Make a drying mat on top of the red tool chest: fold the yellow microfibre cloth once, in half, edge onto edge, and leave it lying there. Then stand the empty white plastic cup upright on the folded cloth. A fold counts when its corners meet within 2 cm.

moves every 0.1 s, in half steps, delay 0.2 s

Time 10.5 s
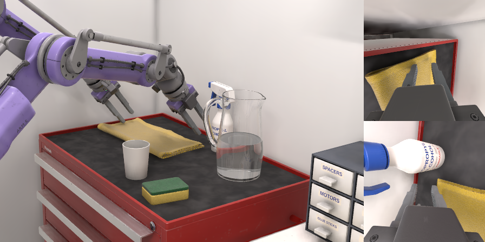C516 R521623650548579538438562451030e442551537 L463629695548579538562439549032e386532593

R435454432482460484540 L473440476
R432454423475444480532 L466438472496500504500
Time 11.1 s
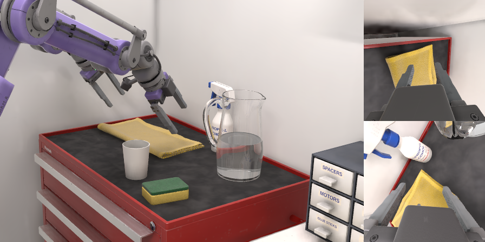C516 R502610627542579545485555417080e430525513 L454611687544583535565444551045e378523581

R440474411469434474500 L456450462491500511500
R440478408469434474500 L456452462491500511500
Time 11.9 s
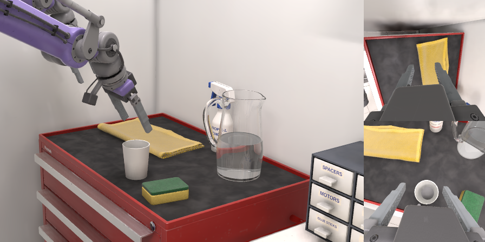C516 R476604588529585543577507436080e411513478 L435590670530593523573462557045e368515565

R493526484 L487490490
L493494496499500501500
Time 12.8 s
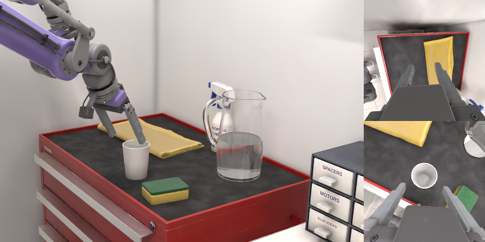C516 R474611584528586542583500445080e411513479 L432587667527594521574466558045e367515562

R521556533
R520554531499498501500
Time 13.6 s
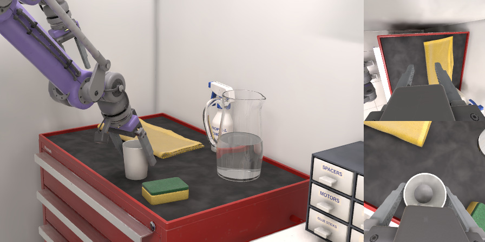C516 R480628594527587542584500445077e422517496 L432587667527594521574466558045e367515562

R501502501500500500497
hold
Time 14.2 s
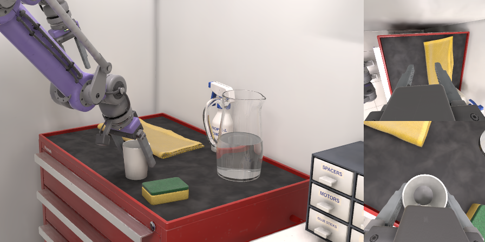C516 R480629594527587542584500445068e422517496 L432587667527594521574466558045e367515562

R500502500500500500497
hold
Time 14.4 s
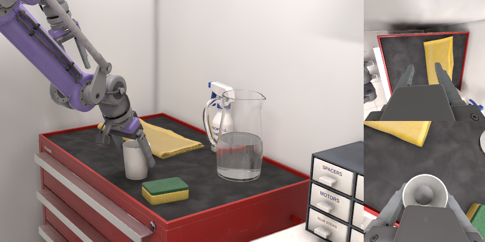C516 R480629594527587542584500445066e422517497 L432587667527594521574466558045e367515562

hold
R500484514500498500500
R501466533500496500500
R505456559500496500500
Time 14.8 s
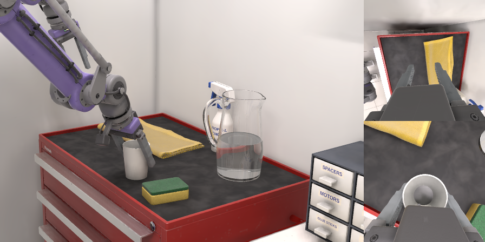C516 R480629595527587542584500445066e422517496 L432587667527594521574466558045e367515562

R507454583500494500500
R508462599500494500500
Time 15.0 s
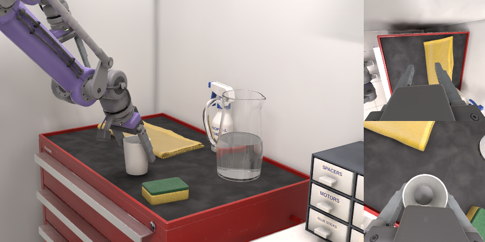C516 R481624599527587542585500447066e422517498 L432587667527594521574466558045e367515562

R508472605500494500500
R507482606500494500500
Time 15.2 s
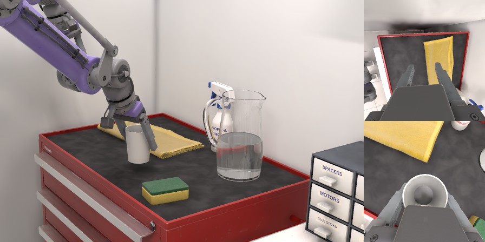C516 R481619609525587543586500449066e424519503 L432587667527594521574466558045e367515562

R507488606503492500500
R507496606503492500500
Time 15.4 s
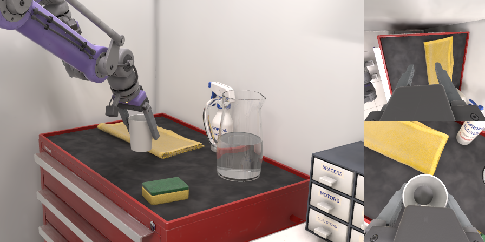C516 R482617621524587543587500451066e427523510 L432587667527594521574466558045e367515562

R509502606500494500500
R509508606500494500500
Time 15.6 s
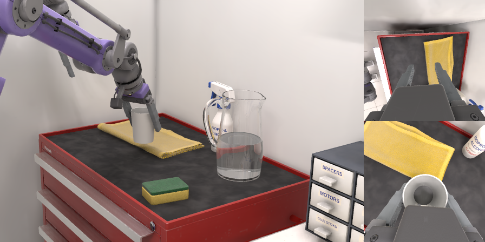C516 R483616632523587544588500453066e429528518 L432587667527594521574466558045e367515562

R507514603501494499500
R505522591501494499500
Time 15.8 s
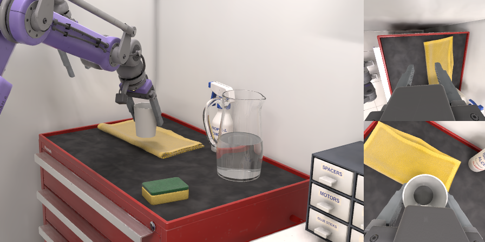C516 R484616644522587544589500455066e432535527 L432587667527594521574466558045e367515562

R505528576503494500500
R504532558503496500500
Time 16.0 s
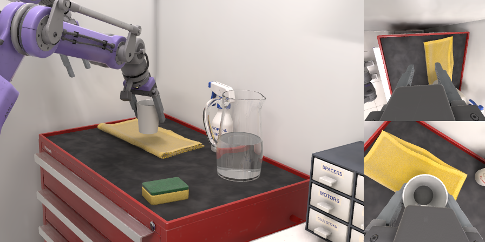C516 R485618655521587544590500457066e433543535 L432587667527594521574466558045e367515562

R503532540500496500500
R501526521
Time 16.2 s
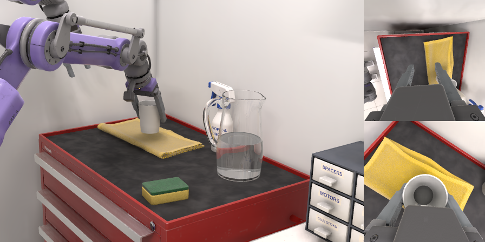C516 R485622663520587545591500459066e435550540 L432587667527594521574466558045e367515562

R501518510
R501508504
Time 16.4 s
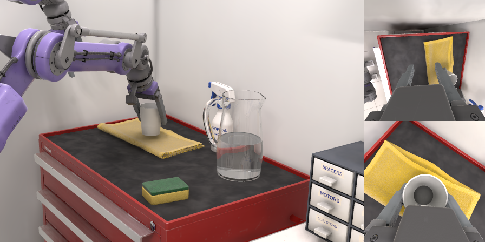C516 R485625666519587545592500460066e435554543 L432587667527594521574466558045e367515562

hold
hold
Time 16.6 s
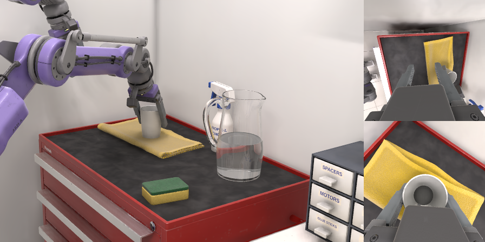C516 R486627667519587545592500460066e435555543 L432587667527594521574466558045e367515562

R500500500501500499514
hold
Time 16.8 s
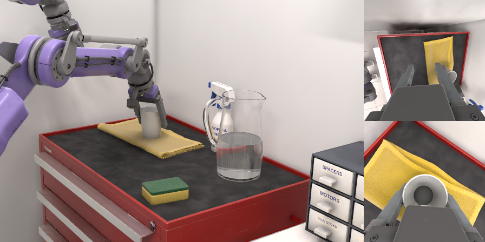C516 R486627667519587545592500460066e435555543 L432587667527594521574466558045e367515562

hold
hold
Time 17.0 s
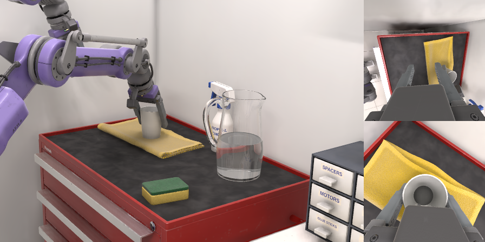C516 R486627667520587546592500460080e435554543 L432587667527594521574466558045e367515562

R500498497
R497488492
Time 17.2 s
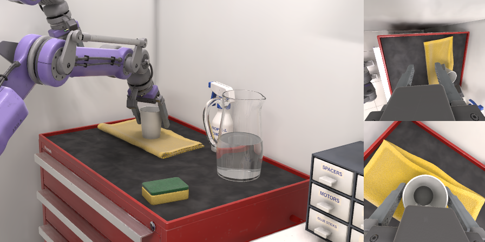C516 R486627667520587546592500460080e435554543 L432587667527594521574466558045e367515562

R494472486
R490452476
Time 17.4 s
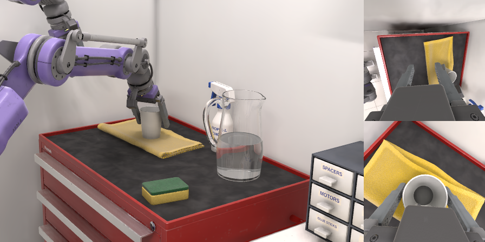C516 R485626666520587546592500460080e435553542 L432587667527594521574466558045e367515562

R486434469
R483422463
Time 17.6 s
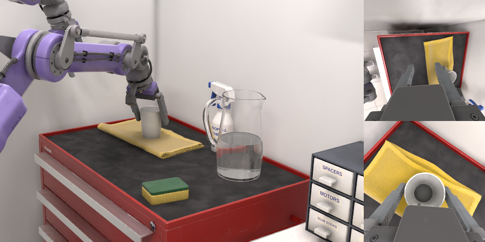C516 R484621664520587546592500460080e434549540 L432587667527594521574466558045e367515562

R483418463
R485424465
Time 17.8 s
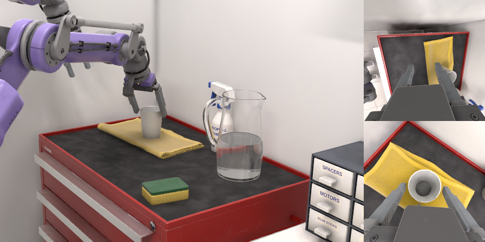C516 R483612660520587546592500460080e433543535 L432587667527594521574466558045e367515562

R487432470
R490450479
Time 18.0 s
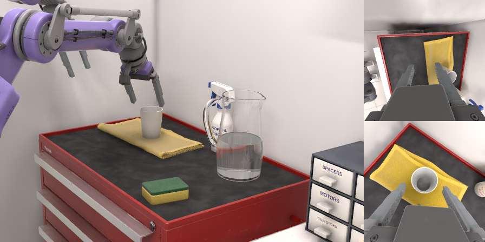C516 R481604656520587546592500460080e431538531 L432587667527594521574466558045e367515562

R493468487
R497484494
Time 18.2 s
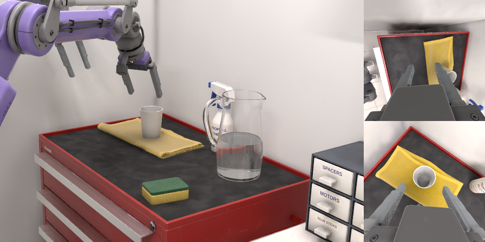C516 R480598654520587546592500460080e430535528 L432587667527594521574466558045e367515562

hold
hold
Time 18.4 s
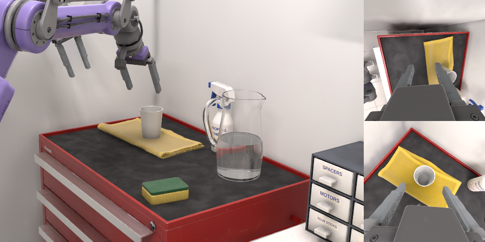C516 R479596653520587546592500460080e430534527 L432587667527594521574466558045e367515562

hold
hold
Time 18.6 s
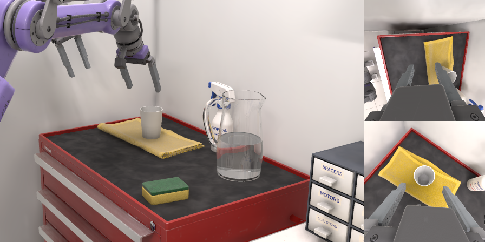C516 R479596653520587546592500460080e430534527 L432587667527594521574466558045e367515562

hold
hold
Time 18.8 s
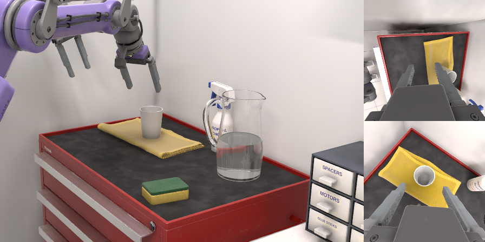C516 R479596653520587546592500460080e430534527 L432587667527594521574466558045e367515562

hold
hold
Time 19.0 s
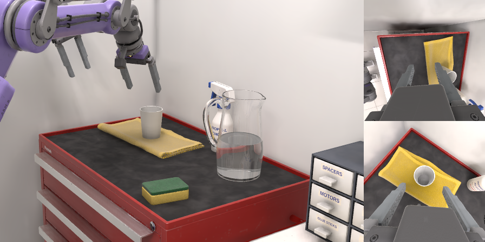C516 R480596653520587546592500460080e430534527 L432587667527594521574466558045e367515562

hold
hold
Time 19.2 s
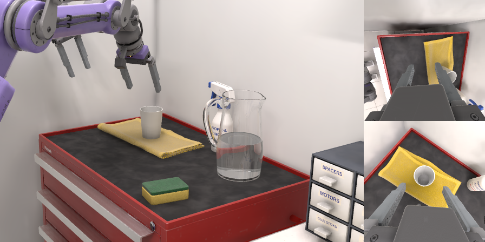C516 R480596653520587546592500460080e430534527 L432587667527594521574466558045e367515562

done
